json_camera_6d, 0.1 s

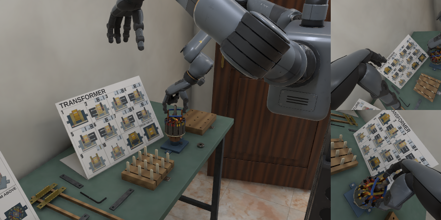R 41 -2 1267, 1 90 44, -99 -4 9, 39, tips 17 9 124, 27 85 126, 6 45 65, -13 41 58. L -99 -195 866, 0 91 42, 54 35 -76, 96, tips 17 13 122, 29 -106 123, 6 -107 125, -18 -107 121. Base. Camera 704, 0 -91 -42
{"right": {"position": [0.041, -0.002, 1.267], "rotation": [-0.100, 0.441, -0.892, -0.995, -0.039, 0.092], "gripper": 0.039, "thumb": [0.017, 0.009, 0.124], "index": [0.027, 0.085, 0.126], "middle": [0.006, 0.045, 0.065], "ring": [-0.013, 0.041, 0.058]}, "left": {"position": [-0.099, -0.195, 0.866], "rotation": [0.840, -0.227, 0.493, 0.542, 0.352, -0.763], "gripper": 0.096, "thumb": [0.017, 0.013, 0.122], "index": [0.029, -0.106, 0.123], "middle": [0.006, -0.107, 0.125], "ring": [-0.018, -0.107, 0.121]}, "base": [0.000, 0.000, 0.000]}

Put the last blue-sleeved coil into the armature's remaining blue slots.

{"right": {"position": [0.041, 0.008, 1.272], "rotation": [-0.100, 0.441, -0.892, -0.995, -0.041, 0.091], "gripper": 0.024, "thumb": [0.017, 0.013, 0.124], "index": [0.027, 0.080, 0.126], "middle": [0.006, 0.045, 0.065], "ring": [-0.013, 0.041, 0.058]}, "left": {"position": [-0.099, -0.195, 0.866], "rotation": [0.840, -0.227, 0.492, 0.542, 0.352, -0.763], "gripper": 0.096, "thumb": [0.017, 0.013, 0.122], "index": [0.029, -0.106, 0.123], "middle": [0.006, -0.107, 0.125], "ring": [-0.018, -0.107, 0.121]}, "base": [0.000, 0.000, 0.000]}
